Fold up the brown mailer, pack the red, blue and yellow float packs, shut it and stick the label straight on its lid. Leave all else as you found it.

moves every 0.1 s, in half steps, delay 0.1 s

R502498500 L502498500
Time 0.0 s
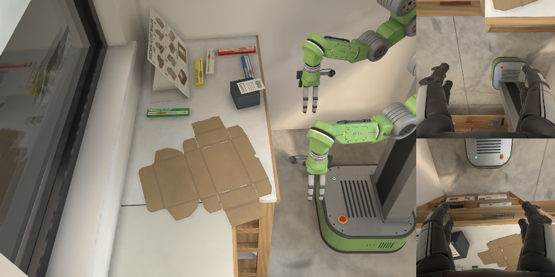C549 R582778542500600500496500400126t518426647i518574647m482574647r482426647e647744573 L572790449500600500504500600126t518574647i518426647m482426647r482574647e642747476

hold
hold
R502500502
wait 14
R501500506 L502498502500504500500t500499500i500501500m500501500r500499500
R496508534498500502500t500506500i500494500m500494500r500506500 L494498509500520502500t500494500i500506500m500506500r500494500
R492520566494500501500t500512500i500489500m500489500r500511500 L489498516500540502500t500489500i500512500m500512500r500488500
R488526585492500499500t500511500i500489500m500489500r500511500 L484498523500552502500t500489500i500511500m500511500r500489500
R485528593492500501500t500509499i500490499m500490499r500510499 L481498525499558504500t500491500i500511500m500511500r500489500
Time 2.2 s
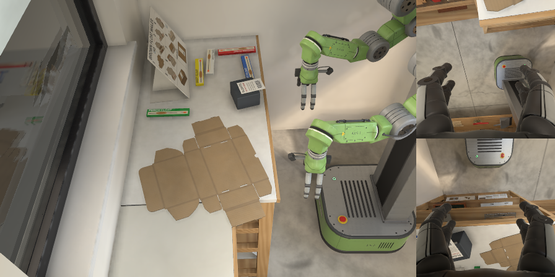C549 R580781549500600498496498400118t518433647i518567647m482567647r482433647e648746575 L571790451499600500519500598118t518567647i518433647m482433647r482567647e641747476

R484528597492500501500t500506500i500489500m500489500r500511500 L481498525501562504500t500494500i500511500m500511500r500489500
R487528593494500501500t500505500i500489500m500489500r500511500 L482498523501562504500t500495500i500511500m500511500r500489500
R490522577496500501500t500505500i500488500m500488500r500512500 L484498523501562504500t500495500i500511500m500511500r500489500
R492516555498500502500t500507500i500489497m500489497r500511497 L487498524499562504500t500493499i500511496m500511496r500489496
R497508530t500508500i500489492m500489492r500511492 L491498525499560504500t500492500i500511492m500511492r500489492
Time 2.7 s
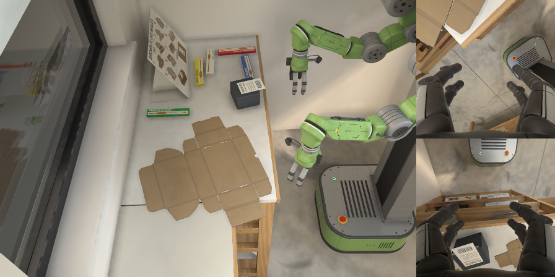C549 R576788574500599490496490401089t518445647i518550647m482550647r482450647e649751579 L565790458497600502570501571089t518555647i518450647m482450647r482550647e639750476

Rt500508500i500487486m500487486r500513486 L495500528502562502500t500491500i500512486m500512486r500488486
Rt500509496i500490487m500490487r500510487 L501498529502562502500t500491497i500510488m500510488r500490488e499502504
Rt500509492i500496493m500496493r500504493 L505498529499560504500t500491492i500504493m500504493r500496493e507500505
Rt500509489i500498497m500498497r500502497 L509498530501560504500t500491489i500502497m500502497r500498497e509500506
Rt500508491 L513498531502562502500t500491489i500499500m500499500r500501500e511498506
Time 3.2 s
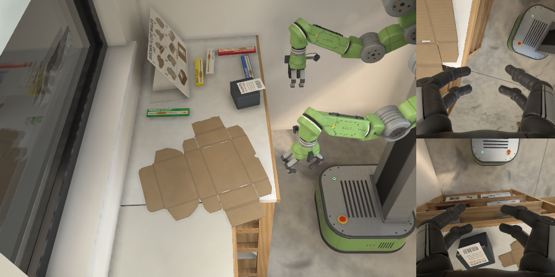C549 R576789577500599490496490401055t518461641i518532631m482532631r482468632e649751580 L564790466495600504599505515055t518539641i518468632m482468632r482532632e640751478

Rt500504494 L514498533500562502500t500491498i500508497m500508497r500492497e511500506
Rt500502496 L515500531499562504500t500503503i500501499m500501499r500499499e511498506
Rt500502497 L513498531501562504500t500501499e509500504
Rt500502502i500495499m500495499r500505499e500502500 L513498531502562502500t500497496i500502500m500502500r500498500e509494504
Rt500500501i500501500m500501500r500500499 L513498531502562502500t500497495i500498501m500498501r500502501e508494503
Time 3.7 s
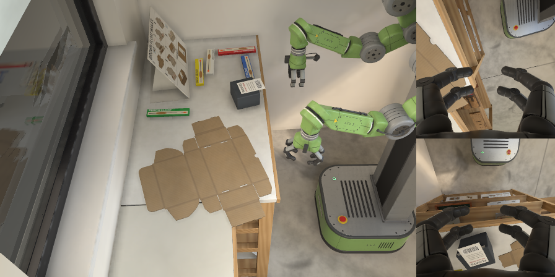C549 R576789577499599490496490401047t518468631i518531631m482531631r482469631e649751580 L567790475495600507590508457047t518533635i518470630m482470630r482530630e643751479

Rt500501498i500501500m500501500r500499500 L511498528500560502500t500499497e506502503
Rt500501497 L511500528500560502500e506500503
Re500502500 L511498530502562502500t500500499i500499500m500499500r500501500e506494503
L511498528502562502500
L509500526501562504500
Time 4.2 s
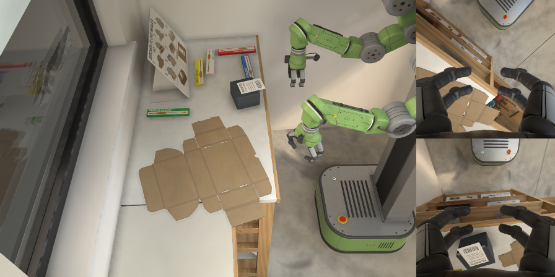C549 R575789577499599490496490401046t518469631i518531630m482531630r482469630e649751580 L570789482497600509555509417046t518531631i518469631m482469631r482531631e645751480

L509498528501560504500
L509498528500558502500
L508498522500548502500
L508500514500534502500
L504500509502518500500
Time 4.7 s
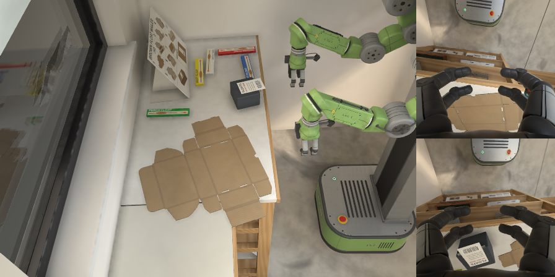C549 R576789577499599490496490401046t518469630i518531630m482531630r482469630e649752580 L572789490500600510501510400046t518531631i518469631m482469631r482531631e645752481

hold
hold
hold
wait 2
L504498499
R504498501
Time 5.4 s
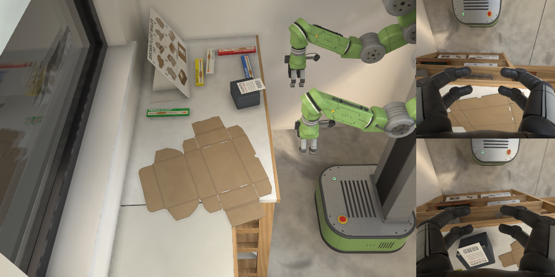C549 R576789577499599490496490401046t518469630i518531630m482531630r482469630e649752580 L572789490501599511496511401046t518531631i518469631m482469631r482531631e645752481

L502498500
hold
L502498500
hold
B506498505
B516495514
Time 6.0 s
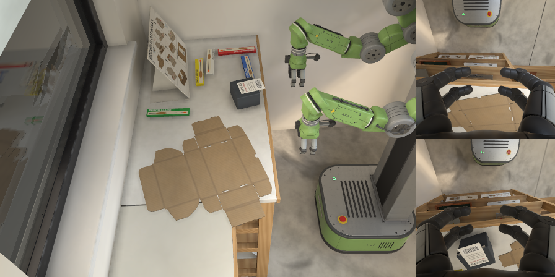C549 R576789577499599490496490401046t518469630i518531630m482531630r482469630e648751580 L572789490501599511496511401046t518531631i518469631m482469631r482531631e644752481

B527492524
B536490532
R489506502498500498500 B545488538
B551486543
B554486546
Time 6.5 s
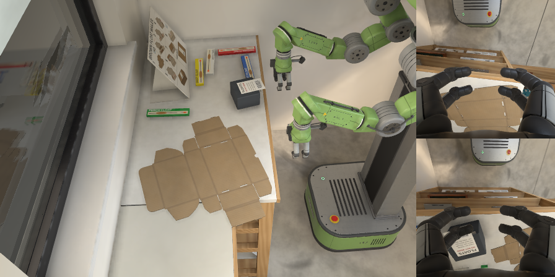C549 R553789571501599489507489401046t518469630i518531630m482531630r482469630e621751582 L559789484499599511507511401046t518531631i518469631m482469631r482531631e630752483

B554486547
B552486546
B548487542
R506496499 B541489536
B532491528
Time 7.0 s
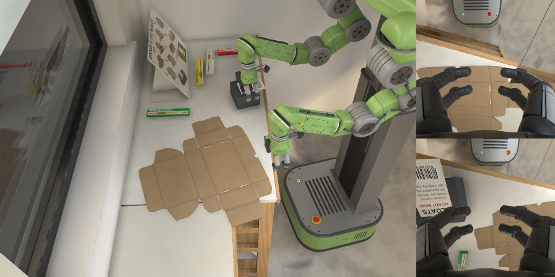C549 R519789557503599490524489404046t518469630i518531630m482531630r482469630e586751579 L540789472498599510524511403046t518531631i518469631m482469631r482531631e611752483

B523494520
B512497510
hold
hold
hold
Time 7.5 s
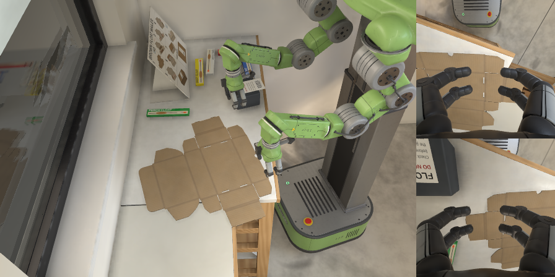C549 R509789551504599490529489405046t518469630i518531630m482531630r482469630e579751578 L535789468497599510529511405046t518531631i518469631m482469631r482531631e607752483

hold
hold
hold
hold
hold
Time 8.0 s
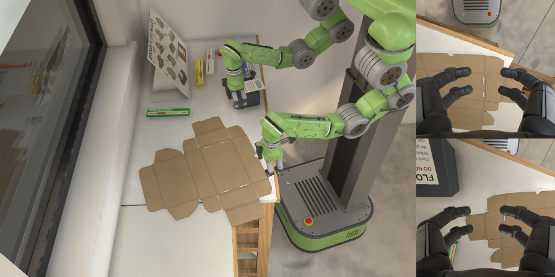C549 R510789551503599490529489405046t518469630i518531630m482531630r482469630e578751577 L535789468497599510529511405046t518531631i518469631m482469631r482531631e606752483

hold
R502504500 L502504500
R500520500e498520500 L500520500e498520500
R500536500e500536500 L500536500e500536500
R502544500e500544500 L500544500e500544500
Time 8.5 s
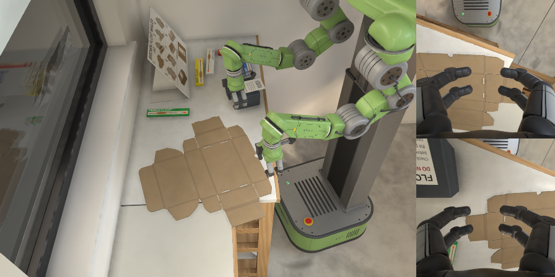C549 R510792551503599490529489405046t518469630i518531630m482531630r482469630e578756577 L535792468497599510529511405046t518531631i518469631m482469631r482531631e606756483

R502544500e500544500 L502544500e500544500
R502538500e500542500 L504538501e500542500
R502524500e498530500 L502524500e498530500
L502508500
hold
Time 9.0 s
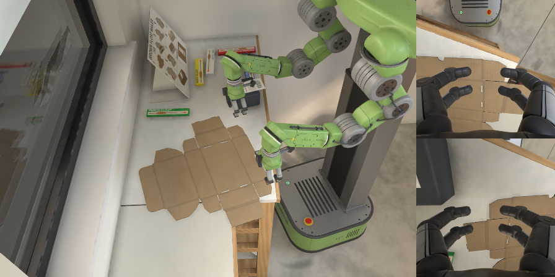C549 R510802551503599490529489405046t518469630i518531630m482531630r482469630e578764577 L535802468497599510529511405046t518531631i518469631m482469631r482531631e606765483

hold
hold
hold
R495526483t500502500i500499500m500499500r500501500e494510497 L495526485t500498500i500502500m500502500r500498500e500502500
R488552465t500505499i500495499m500495499r500505499e494508497 L490552468e489524492
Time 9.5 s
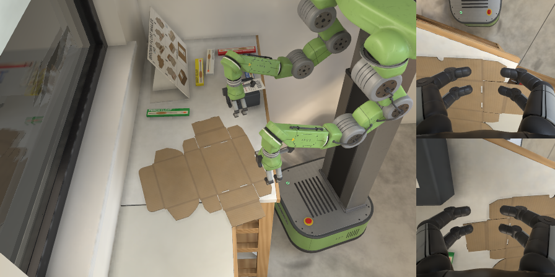C549 R509802551503599490529489405046t518469630i518531630m482531630r482469630e578764577 L535803467497599510529511405046t518531631i518469631m482469631r482531631e606765483

R486564457502498500500t500502500i500498500m500498500r500502500 L487562459498498500500
R487560459 L487560461
R491546470r500499501 L493548474
R499532486t500499500 L498532489
R503524494 L502524498
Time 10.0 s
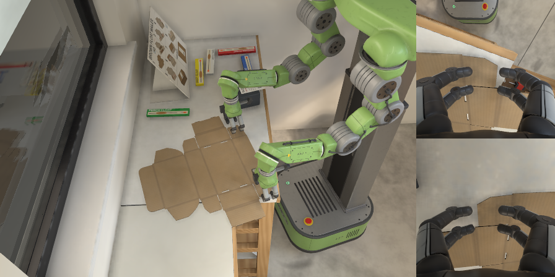C549 R506818541504600491530490405041t518471630i518528630m482528630r482471631e574770575 L531818458498599510529510405042t518529631i518471631m482471631r482529631e603772480

R502520498i500501500m500501500 L502520502
R502512498500500502500 L502512502
hold
R502506500t500500501r500499501 L502506502500500500500
Lr500501501
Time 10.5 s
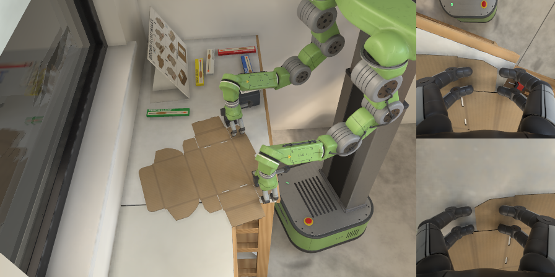C549 R506821540502600491530491405042t518471630i518529630m482529630r482472630e575771575 L531821458497600509530509405042t518529630i518471631m482471631r482529630e603774480

R502506498 L501504504t500501501
R503504492 L498504510
R507504485502500500500r500499501 L497502518498500500500
R507502483508500501500r500499501 L496500520492500497500
R509498485514500503500t500500501 L497496518487500496500
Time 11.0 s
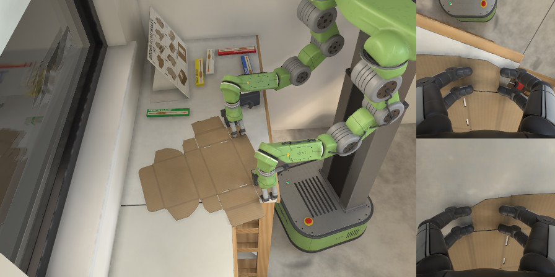C549 R506820538501600495530495405045t518468631i518529630m482529630r482469631e574771574 L531820461498600505530506405045t518532631i518471631m482471631r482532631e603774481

R508492487521500506500 L497492516479500492500t500500501i500502499m500502499
R506486489525500509500t500504499i500495499m500495499r500506498 L497486514475500491500t500494498i500506498m500506498r500491497
R506474487515500505500t500506497i500494498m500494498r500509496 L497474514484500497500i500507498m500507498r500489496
R507466485502500500500t500505498i500496499m500496499r500508497 L497468518498500502500t500494498i500504499m500504499r500491497
R510464479489500496500t500502499i500502500m500502500r500503499 L496464524511500504500t500499500i500498501m500498501r500498500
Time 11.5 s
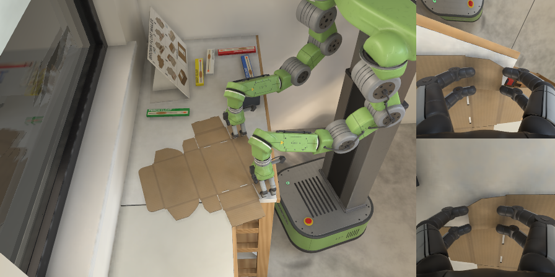C549 R507816537497599509529510405043t518465632i518524629m482524629r482466632e573768571 L530815462503599490530490405042t518535632i518477629m482477629r482534632e602771483

R511464474479500492500t500500501i500505502m500505502r500500501 L493464529523500506500t500501501i500495501m500495501r500501501
R514464470473500491500i500504501m500504501 L492466533527500507500
R514466466471498491500 L490468535529500509500
R515472460470498488500 L488472541533500510500
R519480453468500488500t500507499r500506499 L487480548535502508500t500494500
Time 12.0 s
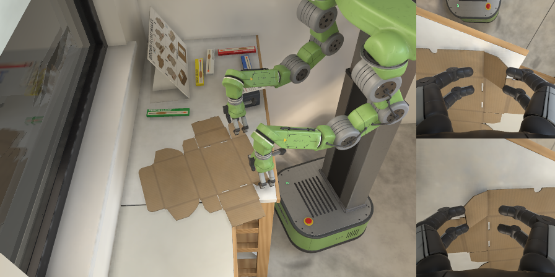C549 R509806530502599490530490405053t518459633i518529630m482529630r482461633e573766571 L528806469496599509530510405053t518541633i518472630m482472630r482540633e602766482

R520494447468500488500t500508500r500507499 L484494554535502508500t500494501r500494500
R520508447468500488500r500505500 L484508556533500508500t500495502r500496501
R517524454472500489500t500501503r500501502 L487524548529500507500
R512536466477500490500t500497504r500497503 L489538539525500507500t500503504r500503503
R508534477483500495500t500498502r500498500 L493538525517500505500t500504502i500499500m500499500r500503500
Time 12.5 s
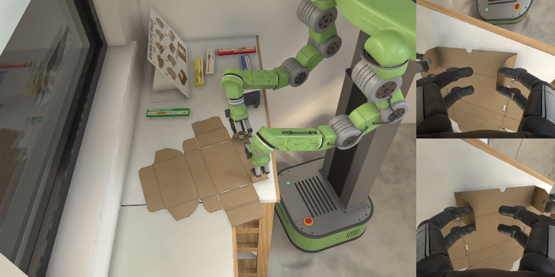C549 R514807515512592464528462412045t518468633i518529630m482529630r482469632e572772572 L523806484489592537527539412045t518533634i518472630m482472630r482532633e602766482

R506536489t500498501 L500536512508500503500r500500498
R507536497 L503536505t500502500
R504532501t500498500r500500499 L504534503t500502500r500500499
R502532500 L502532502
R500526502t500498500 L502524500t500502500
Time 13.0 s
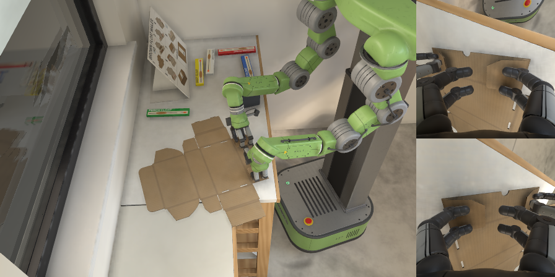C549 R515815514513591460528458413046t518467633i518529630m482529630r482468631e573775573 L523815485488591540527542413047t518534633i518471630m482471630r482532631e604770482

R496498513504502501500t500497502 L504498489496500499500e500508500
R491472527512502502500e496496499 L509472473491500496500
R481450539517500507500t500496502 L506448456481498494500t500504502
R467444545523498508500 L500444445475500493500
R443460532525500507500t500502498i500503500m500503500 L470462442477500494500t500497498i500497501m500497501
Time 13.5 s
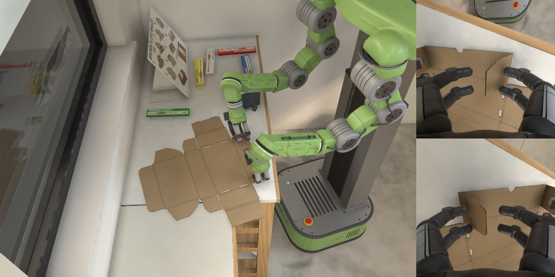C549 R510808522509596472529471409049t518464634i518529630m482529630r482468631e570772572 L524808476491596528528529409050t518537634i518471630m482471630r482533631e601767481

R418480517521500506500t500506496i500500501m500500501r500503500 L442482441479500492500t500493497i500500501m500500501r500497500
R411496528517500505500t500505498i500497500m500497500 L444496427483500493500i500503500m500503500r500497499
R421502553513500504500t500507498i500490497m500490497r500509497 L465502412486500497500t500492497i500510497m500510497r500490497
R434504571509500506500t500500499i500499500m500499500r500501500 L489504404490500500500t500501500i500501500m500501500r500499500
R444504581505500505500t500501500i500503501m500503501 L501502405492500501500t500495498i500505498m500505498r500493498
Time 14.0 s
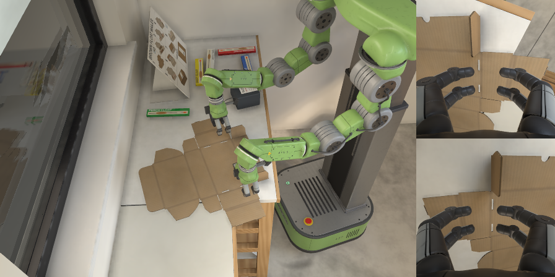C549 R488807533505599486530485406037t518471630i518524629m482524629r482474629e556765568 L513807454496599515529515406037t518529631i518476629m482476629r482526629e586763473

R448504584506500503500 L504504403492500499500t500501500i500495501m500495501r500503501
R449504578508500503500 L503506405492500499500
R456506563 L500506421i500495502m500495502
R469506545504500503500 L500504443494500499500i500498501m500498501
R485500526 L501500470
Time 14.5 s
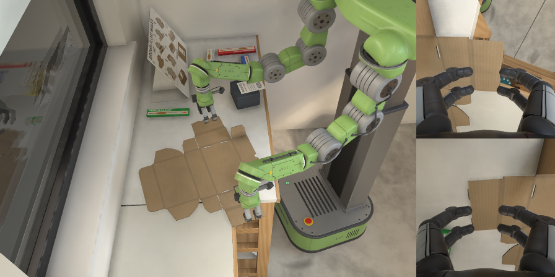C549 R476808552503599490530490405042t518471631i518529631m482529631r482471630e548762573 L513808432498599510529511405042t518530631i518471631m482471631r482529630e580762464

hold
Re498498500 Le498510500
hold
R500500500
R498504500 L500504500
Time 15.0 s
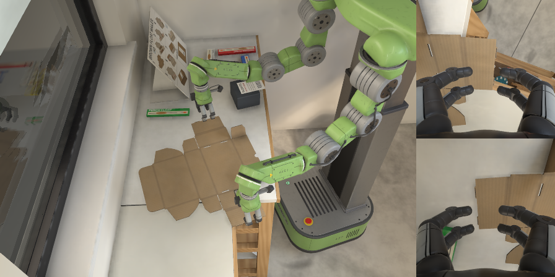C549 R475808553503600491530490405042t518471631i518529631m482529631r482471630e548762573 L513808430497600509529509405042t518530631i518471631m482471631r482529630e580763463

R502526500 L502526500
R502548500 L504546501
R502546498 L506546503500498502500
R502534498 L504534503
R504526499 L502526502
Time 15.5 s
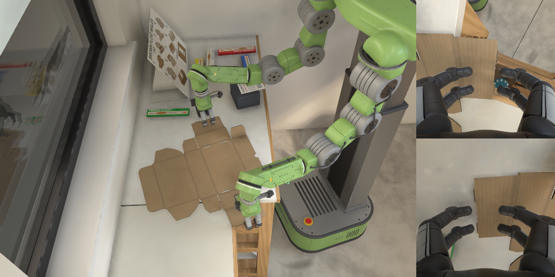C549 R475818553503600491530490405042t518471631i518529631m482529631r482471630e548767573 L514818431497600509530510405042t518530631i518471631m482471631r482529630e581768464

R504520499 L502520502
R504512499 L502510502
R502504500 L502504502
Rt500499500
hold
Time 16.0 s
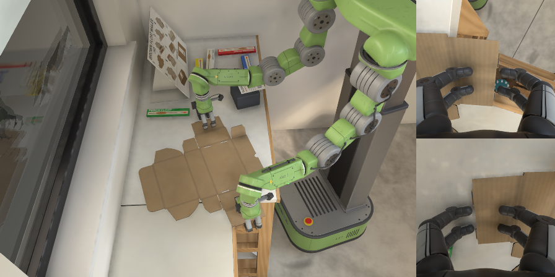C549 R475821553502600491530491405041t518471630i518529631m482529631r482471630e549768573 L514821431497600509530510405042t518530631i518472630m482471630r482529630e581769464

L502500502
R505502493502500500500r500499501 L499500508
R507502485504500501500t500499501 L497498516496500499500i500499500m500499500
R507500483508500501500 L497496518491500496500
R508496487512500502500 L497494516487500496500i500498501
R508492487519500506500 L495488515481500494500t500498499i500499500
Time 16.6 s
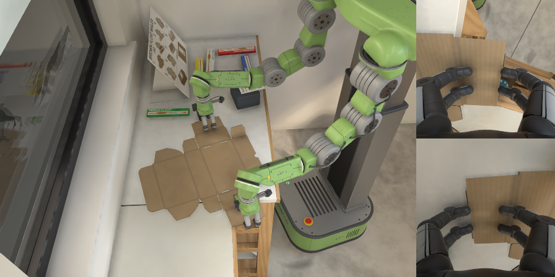C549 R476820550501600496530496405045t518468631i518529631m482529631r482469631e549768571 L513821433499600504531505405045t518532631i518471630m482471630r482531631e581769466

R508486487525500509500t500501500i500499500m500499500 L495484515475502491500t500499500i500501500m500501500
R509478485517500505500t500502499r500502499 L497478516483500495500r500498500
R507474483i500499500m500499500 L496474520494500499500i500501500
R508470479496500497500i500501500m500501500 L494472521502500500500
R510470477492498497500i500501500m500501500 L494472523508500501500t500495498
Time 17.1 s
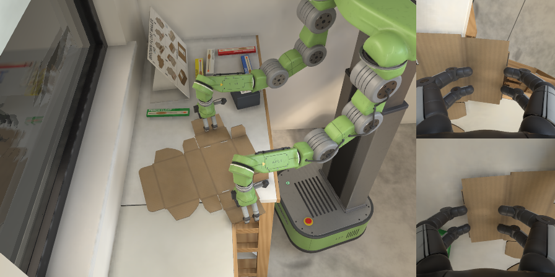C549 R477816548497599510530510405050t518462633i518528631m482528631r482463632e551766567 L512815436503600491530490405050t518537633i518471631m482472630r482536632e581769471

R510472477489498496500 L494472523511500504500m500499500
R511476476489500496500t500508498r500508498 L493476525513502504500t500493498r500493498
R511478474489500496500t500510498r500510498 L491478527513502504500t500491498r500491498
R511480474489500496500t500511497r500511497 L491482527512500502500t500490497r500490497
R510492481491500496500t500511497r500511497 L494494519508500501500t500489497r500490497
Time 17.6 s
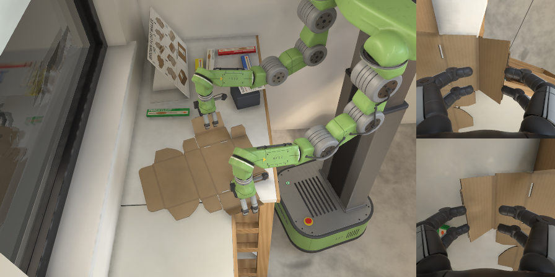C549 R478807543498600501530502405050t518463632i518529631m482529631r482463632e550763567 L511807440500600499530499405050t518537632i518471631m482471630r482536631e580764470

R504502491t500509501i500502500m500502500r500508502 L497504508506500501500t500492501i500497500m500498500r500494501
R492502511491500494500t500505504r500505504 L497500485510500502500t500496504
R476494520487500494500t500504501i500499500m500499500r500505501 L489494470513500504500t500497501i500500501m500501500r500496501
R447486498491500496500t500502498i500495499m500495499r500505497 L455486469511500504500t500499499i500505499m500504499r500496498
R429480467494500499500t500500498i500499500m500499500r500499498 L423480486t500500498i500502500m500501500r500500499
